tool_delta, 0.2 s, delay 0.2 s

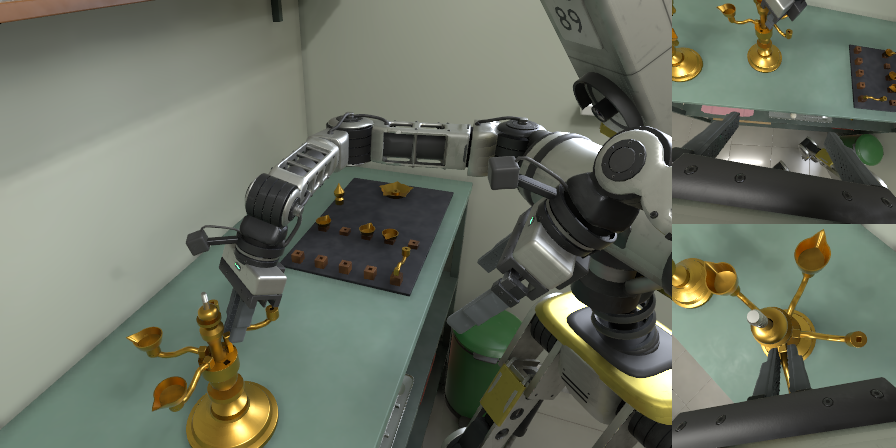R -167 479 501, -34 91 -22, -55 0 83, 11. L 149 338 410, -50 82 28, 50 0 87, 110. Base. Camera 665, -2 52 86, 100 3 0

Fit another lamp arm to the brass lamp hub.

R493500514500500500489 L500500500 B500500500
